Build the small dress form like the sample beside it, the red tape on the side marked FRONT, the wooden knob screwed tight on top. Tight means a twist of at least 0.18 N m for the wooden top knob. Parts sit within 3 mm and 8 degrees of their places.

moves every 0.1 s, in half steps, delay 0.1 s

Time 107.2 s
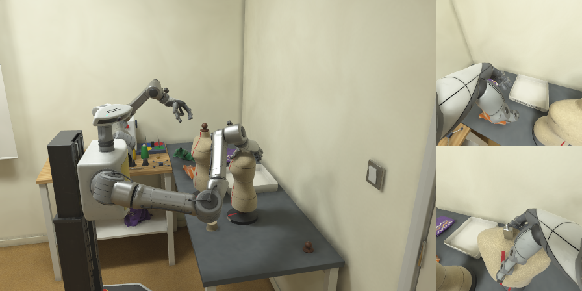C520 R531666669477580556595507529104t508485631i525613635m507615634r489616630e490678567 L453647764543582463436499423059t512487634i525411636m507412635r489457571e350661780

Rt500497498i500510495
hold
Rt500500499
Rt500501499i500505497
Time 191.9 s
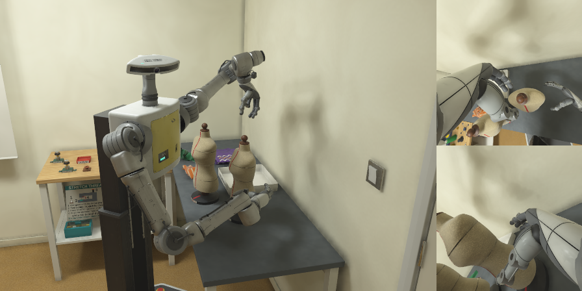C520 R539697644467507594594500533104t508484629i525617632m507621630r489621627e456698542 L533615669477593473438464430051t513483634i526416635m507416636r489456571e514579746

R485502540498498500500t500497499i500503499m500500501 L482528506502388500500t501488498i499506499m500506498r500500498e516500490
R485502536 L482532504500388500500t500499500i500501500m500500499r501500500e514506492
R485500536 L484532502500386500500i500499500m500499500e510508496
R485500536 L486534502500386502500m500497501e506510500
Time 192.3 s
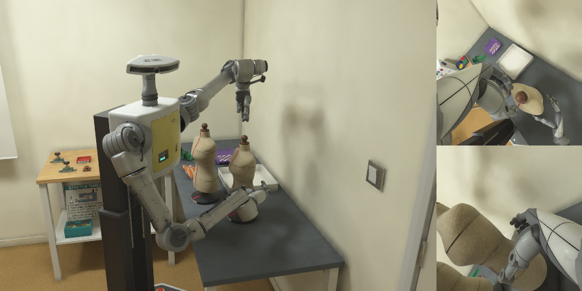C520 R537698653465507593594500535104t508484629i525619631m506620631r489621627e457698547 L531621670504593464507464407038t514476633i525421635m507421634r489456570e517578744

R483502534t500499500 L486534498500388502500r500500501e502510502
R483502534 L488536494500388502500e498510506
R483500534 L488534492500386500500e492508508
R485500532 L492534492500386500500
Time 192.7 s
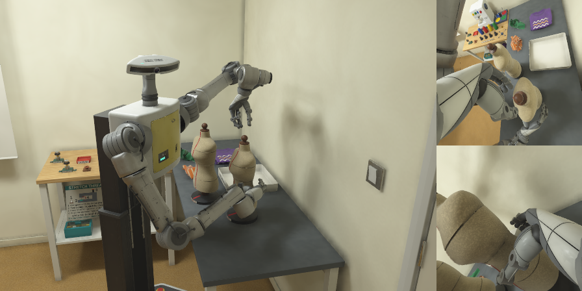C520 R534698661465507594594500535104t508483629i525619631m506620631r489621627e457700551 L530629670528594478573465441046t514480634i526418635m507418635r490456571e518580744

R487500530 L494532490498386500500
R491498520 L496532488498388500500
L498530488498388500500
L500526490498388500500
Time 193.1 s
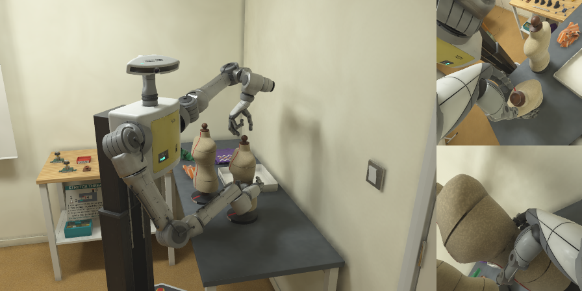C520 R532699667465507594594500535104t508483629i525619631m506620631r489620627e456700556 L529636670535594505593465512046t514480634i526418635m507418635r490456572e515582746

L502522490498386498500
L504518492498386498500
L506516492498390498500
L506510494498404498500
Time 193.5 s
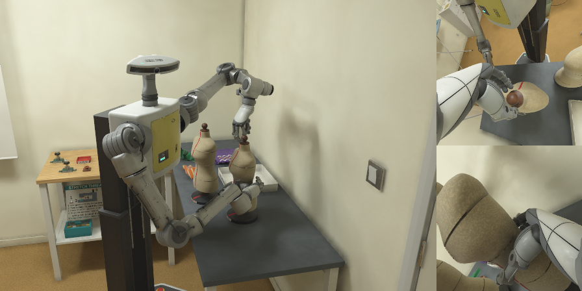C520 R532699667465507594594500535104t508483629i525619631m506620631r489620627e456701555 L529641669520593529555464575046t514480634i526418635m507418635r490456572e509582751

L504506496498422498500
L502502498498454498500
hold
L498496498500498500500
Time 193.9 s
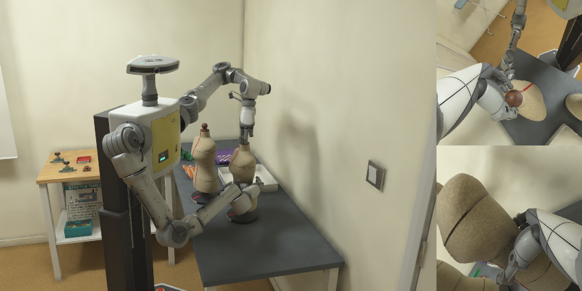C520 R532699667465507594594500535104t508483629i525619631m506620631r489620627e456701555 L530643669502594535507465593046t514480634i526418635m507418635r490456572e504582753

hold
hold
Rt500501501i500498501m500498501r500498501
Rt501505503i500494503m500494503r500495503
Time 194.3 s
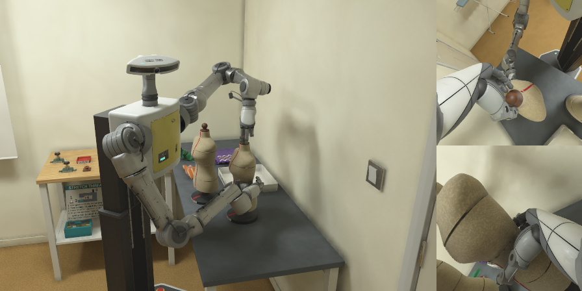C520 R532699667465507594594500535104t508483629i525619631m506620631r489620627e456701555 L530643669502594535506465593046t514480634i526418635m507418635r490456572e504582753

Rt501508504i500492504m500491503r500492504
Rt501510504i500490503m500489503r500490503
Rt501510502i500489501m500489501r500489501
Rt501509501i500493500m500490500r500489500
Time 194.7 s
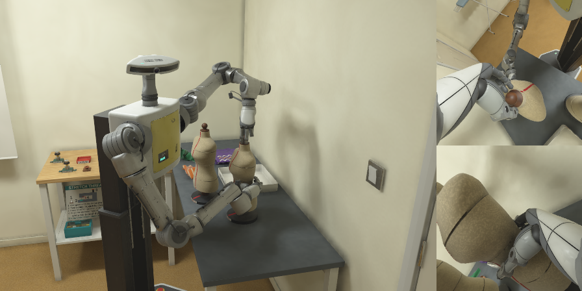C520 R532699667465507594594500535101t509492633i524608635m506609635r489610631e456701555 L530643669502594535506465593046t514480634i526418635m507418635r490456572e504582753

Rt499496499i500495500m500495500r500495500
R498498498t499493498i500498500m500500501r500499500
Rt499503500i500494501m500498500r500498500
Rt500520504i500487501m500491500r500497501
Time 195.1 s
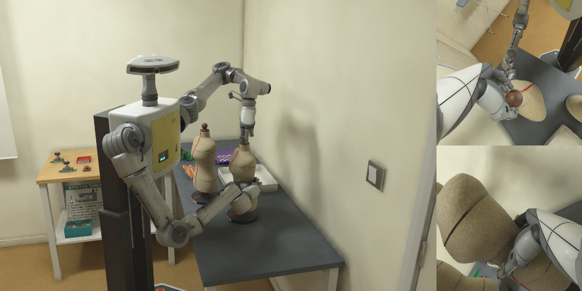C520 R532699667466507594594500535097t509490632i524602635m506603636r489605631e456701556 L530643669502594535506465593046t514480634i526418635m507418635r490456572e504582753

Rt500527504i500482500m500489499r500496501
Rt500524504r500496501
Rt500523503i499483500
R496498500t500523503r500497500
Rt500523503
Rt500523503m500491500
Rt500523503r500496500
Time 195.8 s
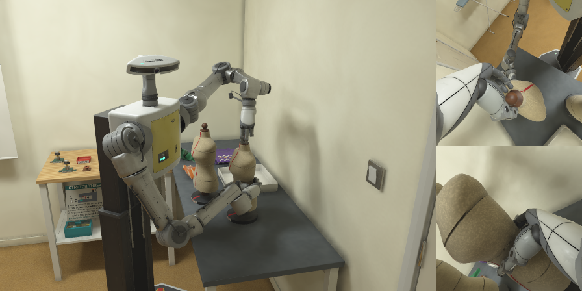C520 R532699667465507593594500535090t509494634i525600635m507600635r489604631e456700555 L530643669502594535506465593046t514480634i526418635m507418635r490456572e504582753

Rt500523503 Lt500498500i500501500m500501500
Rt500523503 L496500498500500498500t501495500i500504500m500505500
Rt500523503
Rt500523503 L496498498t501496500i500504500m500505500
Rt500523503 Lt500497500i500504500m500505500
Rt500523503 Lt500497500i500504500m500505500
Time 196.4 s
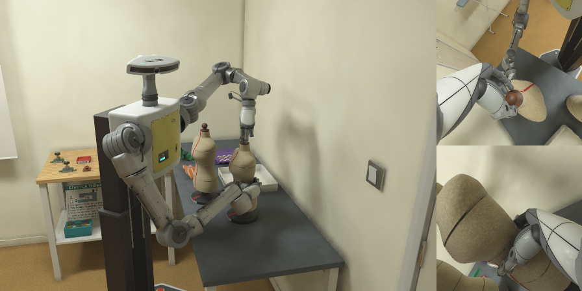C520 R532699667465507593594500535090t509494634i525600635m507600635r489604631e456700555 L530643669503594535506465593037t514476634i526422635m507424635r490456572e504582753

Rt500523503 Lt500497500i500504500m500505500
Rt500523503 Lt500497500i500504500m500505500
Rt500523503 Lt500501500i500504500m500505500
Rt500523503 Li500504500m501500500
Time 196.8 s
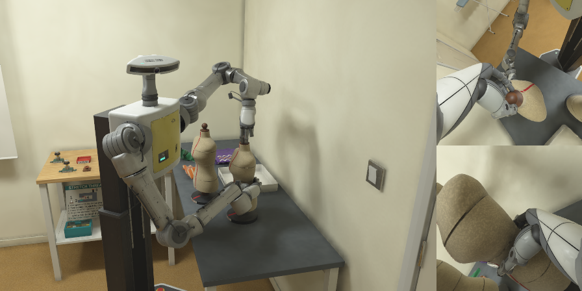C520 R532699667465507593594500535090t509494634i525600635m507600635r489604631e456700555 L530643669503594535506465593029t515473634i526428635m507429635r490456572e504582753

Rt500523503 Li500504500m500499500
Rt500523503 Li500504500
Rt500523503 L496498498500502500500i499500500m500501500
Rt500523503 L496498498500508500500t501486497i499506498m500508497r500500498
Rt500523503 L496498500500516500500t502477494i498510496m499512495r500500497
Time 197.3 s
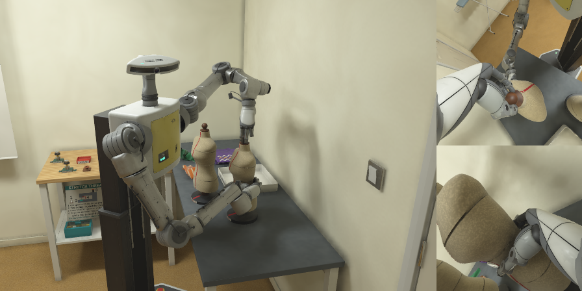C520 R532699667465507593594500535090t509494634i525600635m507600635r489604631e456700555 L530643668503594535507465593028t514475634i526432636m507429636r490456572e504582753

Rt500523503 L496498500500518500500t502480495i499509497m499509496r500500497
Rt500522503 L494498498500518500500t502478494i499511497m499511496r500500497
Rt500522503 L494498498500518500500t502475492i498513496m500512495r500500497
Rt500522503 L496498498500522500500t502471490i498514495m500514494r500500497
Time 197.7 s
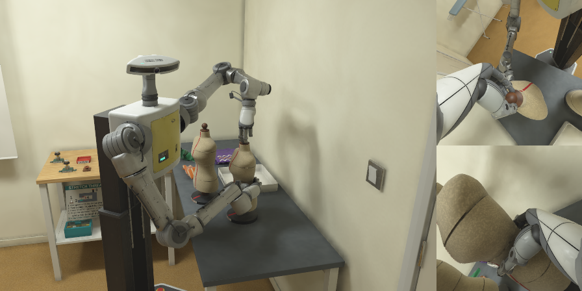C520 R532699667465507594594500535090t509494634i525600635m507600635r489604631e456700555 L530643669507594535517465592023t515472634i526433635m506432635r490456568e505582753

Rt500523503 L494498500500534500500t503467488i497516494m500515493r500500497
Rt500522503 L492498500500546500500t503464486i497518493m500517492r500500497
Rt500522503 L492498498498540500500t503465486r500499497
Rt500522503 L494498498498528500500t503466486r500499497
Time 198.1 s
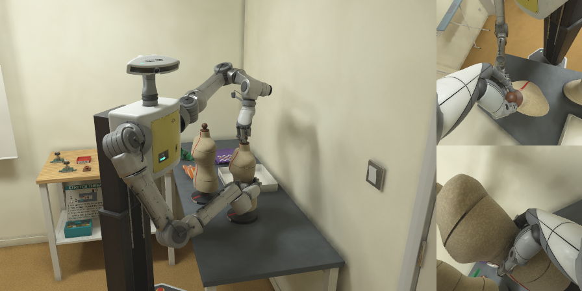C520 R532699667465507594594500535090t509494634i525600635m507600635r489604631e456700555 L530643669515593532537464586022t515470633i525433635m506432635r490456564e507582752

Rt500522503 L494498498500522500500t503465486
Rt500522503 L494498498500522500500t503466486r499499498
Rt500522503r500496501 L494498498500520502500t503466486
Rt500522503 L494498498500520502500t503466486r499498499e508496494
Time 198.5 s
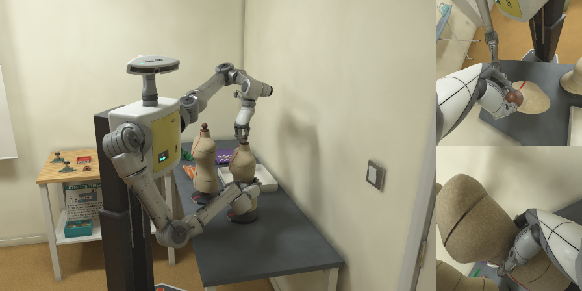C520 R532699667466507594594500534090t509494634i525600635m507600635r489604631e456701555 L530643669520593529551465578022t515470633i525433635m507432635r489455561e508583751

Rt500522503 L494498498500520502500t503466486r500499500
Rt500522503r500497500 L494496498500522500500t502466486
Rt500522503 L494496500500522500500t502466486
R498498498t500522503 L496498498500492500500t502466486
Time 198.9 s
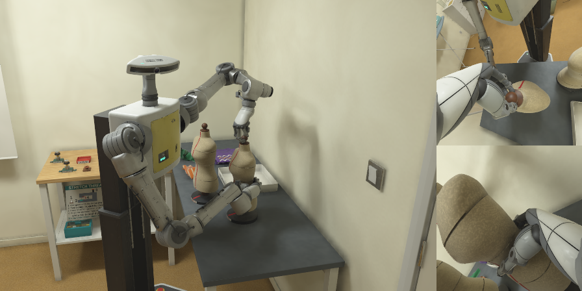C520 R532699667466507594594500534090t509494634i525600635m507600635r489604632e456701555 L530643669524594526561465571022t515470633i525432635m507432635r489453560e509582750

Rt500522503 Lt502466486
Rt500522503r499496500 Lt502466487
Rt500522503 L496498498t502466487
Rt500522503 Lt502466487
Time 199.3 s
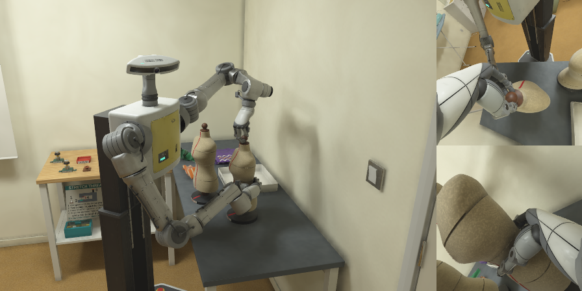C520 R532699667466507594594500534090t509494634i525600635m507600636r489604631e456701555 L530643669523593527558464574022t515470633i525433635m507432635r489453560e509582751

Rt500522503 L494498498500510502500t502466486
Rt500522503 L494498500500526502500t502466486
Rt500522503r500496501 L492498500500538502500t502466486
Rt500522503 L492496500500544502500t502466486
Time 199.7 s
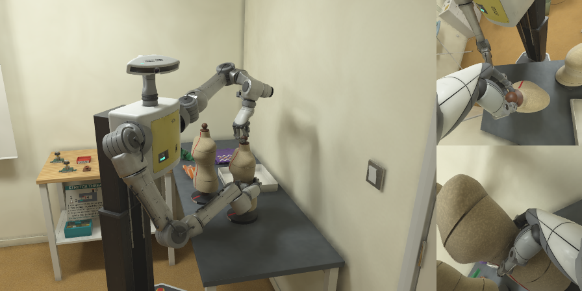C520 R532699667466507594594500534090t509494634i525600635m507600636r489603631e456701555 L530643669525594525565465567022t515470633i525432635m507432635r489453560e510582750

Rt500522503 L492496502500546502500t502466486
Rt500522503r500497500 L492498502500546502500t502466486
Rt500522503 L492498500502536502500t502466486
Rt500522503 L494496500502520502500t502466486
